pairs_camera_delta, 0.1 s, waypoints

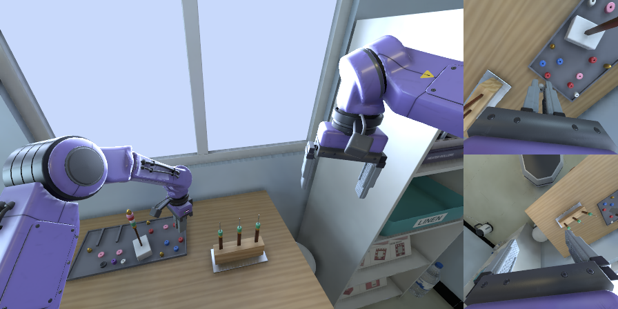R 201 61 386, 0 86 51, -97 -13 21, 94. L -186 261 702, -6 89 46, -69 -37 62, 14. Base. Camera 698, 0 -86 -51

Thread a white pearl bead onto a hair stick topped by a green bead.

R: position x=+0 y=+0 z=+0 | L: position x=+85 y=-41 z=-31 rotation rx=+0.1 ry=-0.3 rz=-0.5 grip=-13 | base forward=+0 left=+0 turn_left=+0.0
